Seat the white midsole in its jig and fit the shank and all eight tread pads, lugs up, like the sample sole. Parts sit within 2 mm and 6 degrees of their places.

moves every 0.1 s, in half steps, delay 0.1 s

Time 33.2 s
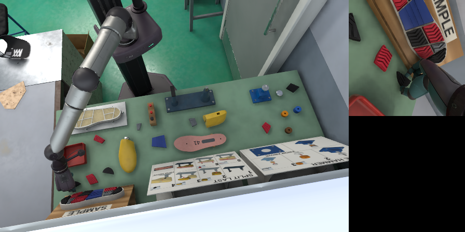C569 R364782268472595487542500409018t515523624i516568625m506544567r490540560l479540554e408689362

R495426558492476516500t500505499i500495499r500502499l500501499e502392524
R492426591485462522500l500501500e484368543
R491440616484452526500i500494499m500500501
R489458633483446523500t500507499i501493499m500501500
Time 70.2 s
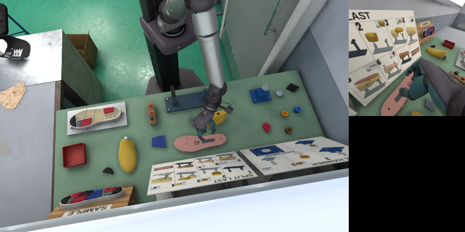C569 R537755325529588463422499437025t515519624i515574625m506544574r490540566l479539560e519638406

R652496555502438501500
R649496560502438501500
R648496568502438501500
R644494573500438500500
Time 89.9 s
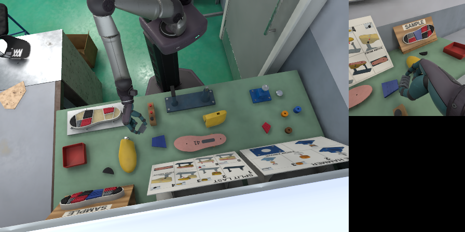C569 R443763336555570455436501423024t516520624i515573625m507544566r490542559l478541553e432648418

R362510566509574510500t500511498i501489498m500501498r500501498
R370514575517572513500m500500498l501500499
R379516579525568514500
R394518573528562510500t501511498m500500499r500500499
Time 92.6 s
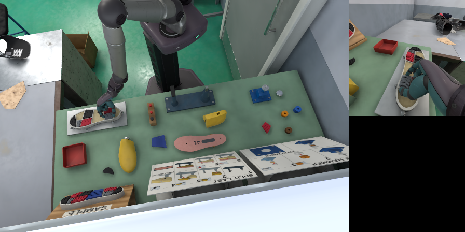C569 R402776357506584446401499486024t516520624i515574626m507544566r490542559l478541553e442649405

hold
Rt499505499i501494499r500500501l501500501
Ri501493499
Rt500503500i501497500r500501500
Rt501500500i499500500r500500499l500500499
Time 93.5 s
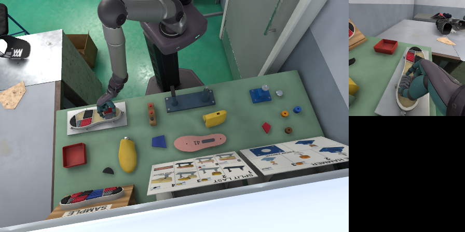C569 R402776357506584446401499486028t515517624i515577626m507544566r490542558l478541553e443649405

R499494502i500501500
R499488502m500500503r500500502l500500502
R502474501m500500505l501498503
R507458498500498500500m500500506
R530454488497490501500i500499500m500500505r500500502l501498503
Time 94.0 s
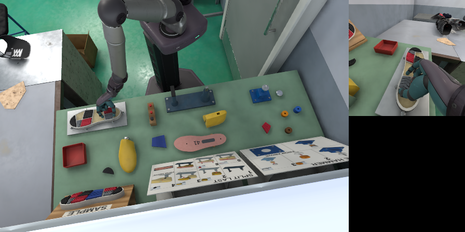C569 R402773357506584446401499486029t515517624i515577626m507544570r490542560l479539555e444646406

R565462469496480500500l500500502
R602476450494468498500r500500502l500500502
R626484436493460497500r500500502l500500502
R642488429493454497500r500500502
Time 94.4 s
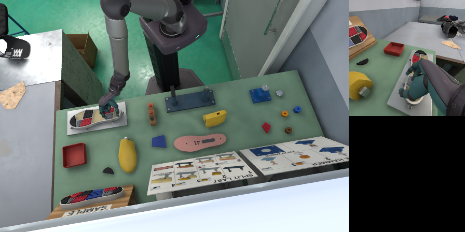C569 R414767351514583446404499474028t515517624i515577626m506544574r490541562l479539557e448642407

R649492427493452497500r500500502
R651492428493452495500l500501501
R652494431493452495500r500499501
R653496433493452495500r500499501
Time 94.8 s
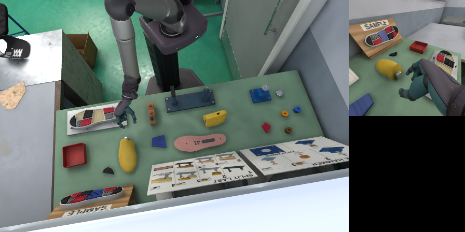C569 R440766338530580449415499448028t516517624i515577626m506544574r490541564l479539559e452642404

R653498438495450496500r500499501
R655498440497450497500
R657496445499448497500r500500501
R659498451499448497500
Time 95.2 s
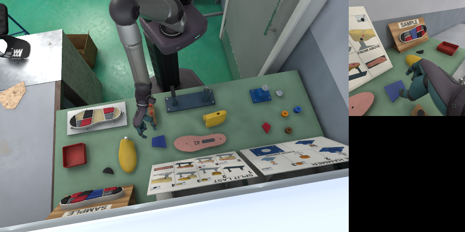C569 R467766327546578458433499425028t516517624i515577626m506544574r490540566l478539559e456645399

R662500456500448500500
R661500462500448500500
R663500469500446500500
R664502478500446500500
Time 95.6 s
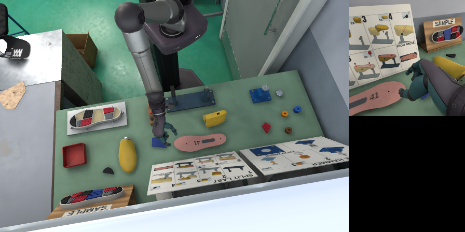C569 R495766320557578474460499409028t516517624i515577626m506544574r490540566l478539559e460649394

R666502485500444500500
R667504494500444500500
R666506500501444498500
R667506511501446498500
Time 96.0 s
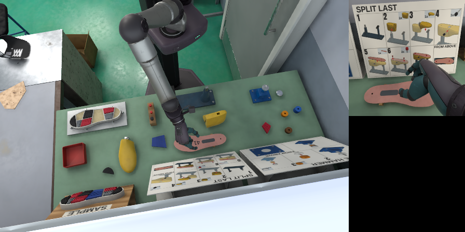C569 R525767319562579495492500400028t516517624i515577626m506544574r490540566l478539559e461658387

R666508517500446500500
R667508526497444501500
R665508532497444503500
R663510539498446506500
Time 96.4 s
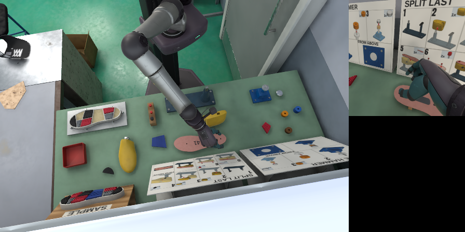C569 R554769323559579516525500403028t516517624i515577626m506544574r490540566l478539559e459676379

R661510543497446507500
R661514549495446507500e570626460
R661516554495446507500e594612467
R651518554493450506500
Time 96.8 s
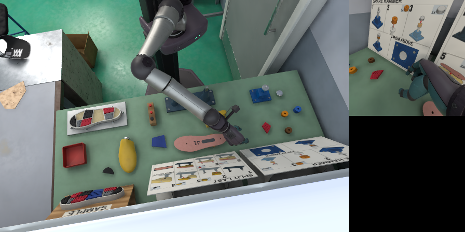C569 R582771330548582532555500417028t516517624i515577626m506544574r490540566l478539559e470697372

R634518552493456506500e611574484
R602520542494466504500
R566524529497478503500
R533522514
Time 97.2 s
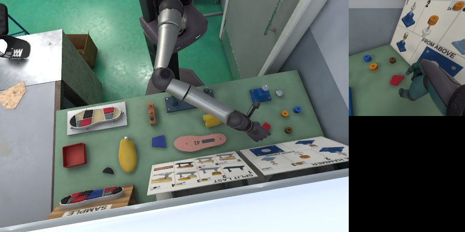C569 R604775339535585540575500434028t516517624i515577626m506544574r490540566l478539559e486708370

R512512507
R503504503
hold
hold
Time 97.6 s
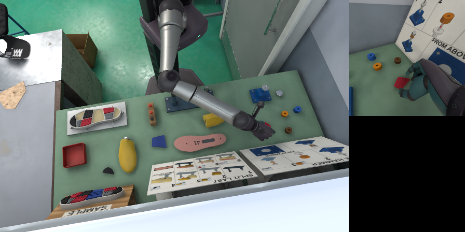C569 R606777340534585541576500435028t516517624i515577626m506544574r490540566l478539559e488710371

hold
hold
R497498503
R495498502
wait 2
R499498502500498500500
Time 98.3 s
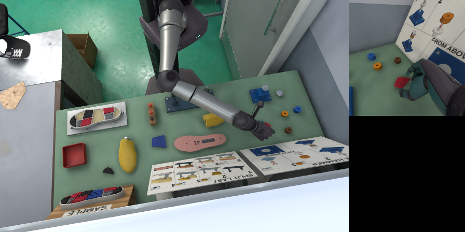C569 R605777340534585540576500435028t516517624i515577626m506544574r490540566l478539559e487709371

hold
hold
R503500497t499494500i500506500
R505504493
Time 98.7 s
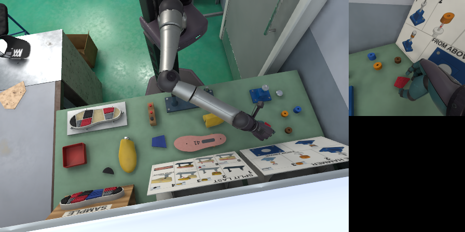C569 R605777340534585541577500436028t516517624i515577626m506544574r490540566l478539559e488710371

R511516500
R514526509t500498500
R513532516
R511528517
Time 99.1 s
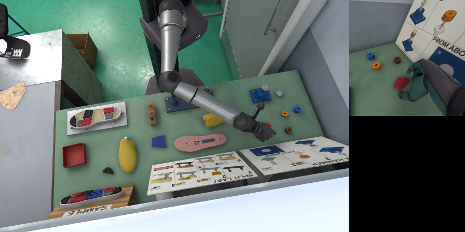C569 R607780340534585541577500436037t515511624i515582626m506544574r490540566l478539559e490712371

R507518511
R502508507
hold
hold
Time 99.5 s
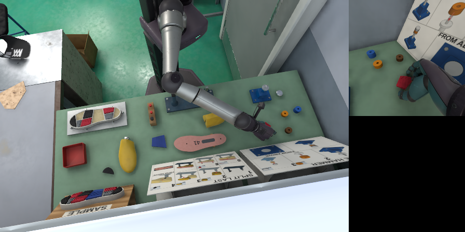C569 R609784342534585541577500436037t515511624i515582626m506544574r490540566l478539559e491713371

hold
Rt500506500i500495500
Rt500513500i500489500
Ri500488500
Rt500503500i500495500
